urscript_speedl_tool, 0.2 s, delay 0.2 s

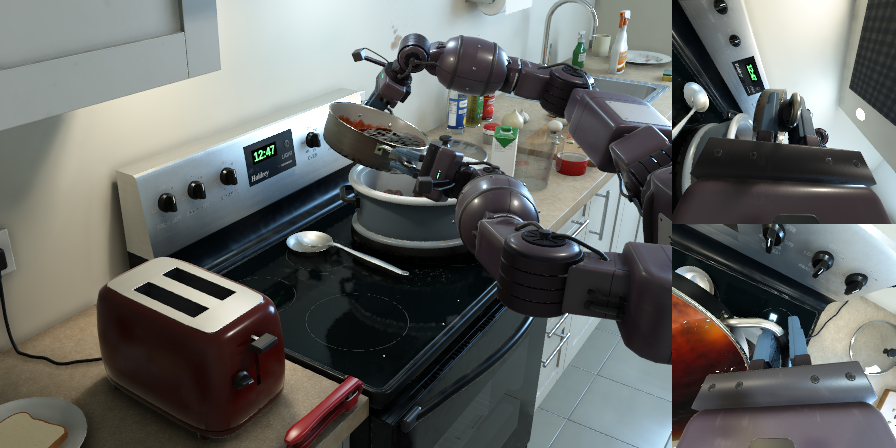R 87 495 1670, -50 82 29, 9 -28 96, 14. L 120 468 1250, -83 -15 54, 31 -92 22, 15. Camera 778, 0 43 90, 100 0 0

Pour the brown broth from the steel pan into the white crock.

speedl(in_tool([-0.004, 0.003, -0.011, -0.01, 0.24, 0.08]), a=5) # right
rq_move(255) # right
speedl(in_tool([0.000, 0.008, -0.010, -0.20, 0.04, 0.15]), a=5) # left
rq_move(252) # left
